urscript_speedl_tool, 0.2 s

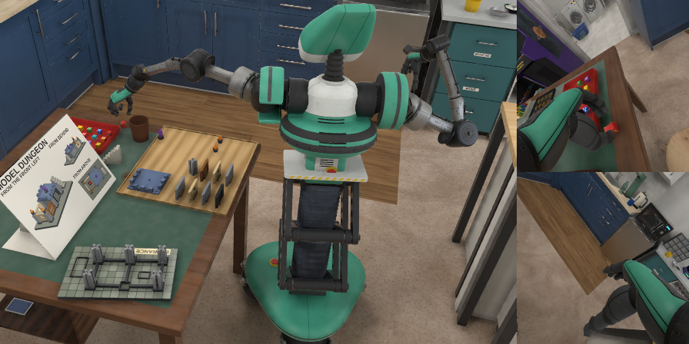R 628 940 1789, 0 100 1, -17 -1 99, 96, tips 15 -12 123, 21 106 124, 4 106 125, -13 107 122, -28 104 102. L -534 1191 1869, 1 100 0, 100 -1 4, 33, tips 15 -23 124, 24 -71 126, 6 -71 126, -10 -40 66, -22 -39 60. Base. Camera 1255, 2 62 78, 100 -4 0

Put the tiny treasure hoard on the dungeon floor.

speedl(in_tool([0.000, 0.000, 0.000, 0.00, 0.00, 0.00]), a=5) # right
rq_move(0) # right
set_thumb([0.000, 0.000, 0.000]) # right
set_index([0.000, 0.000, 0.000]) # right
set_middle([0.000, 0.000, 0.000]) # right
set_ring([0.000, 0.000, 0.000]) # right
set_little([0.000, 0.000, 0.000]) # right
speedl(in_tool([-0.004, 0.000, 0.049, 0.00, 0.00, 0.00]), a=5) # left
rq_move(166) # left
set_thumb([0.000, 0.000, 0.000]) # left
set_index([0.000, 0.000, 0.000]) # left
set_middle([0.000, 0.000, 0.000]) # left
set_ring([0.000, 0.000, 0.000]) # left
set_little([0.000, 0.000, 0.000]) # left
set_base([0.000, 0.000, 0.00])
